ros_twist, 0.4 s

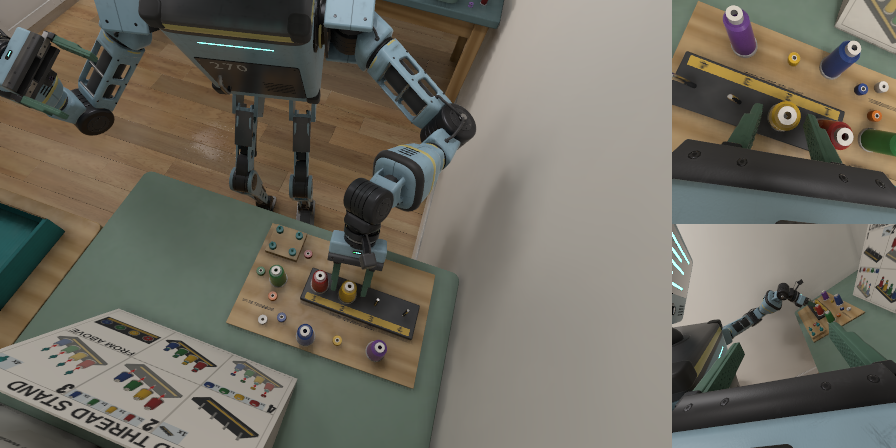R 381 -245 315, 26 96 -11, 89 -28 -36, 110. L 631 306 66, 53 -6 -85, -10 -99 0, 54. Base. Camera 860 259 778, -47 1 -88, -9 99 6

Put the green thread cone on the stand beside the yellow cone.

right_twist: {linear: {x: 0.000, y: 0.000, z: 0.000}, angular: {x: 0.00, y: 0.00, z: 0.00}}
right_gripper: {position: 0.110}
left_twist: {linear: {x: 0.000, y: 0.000, z: 0.032}, angular: {x: 0.00, y: 0.00, z: 0.00}}
left_gripper: {position: 0.054}
cmd_vel: {linear: {x: 0.000, y: 0.000}, angular: {z: 0.000}}
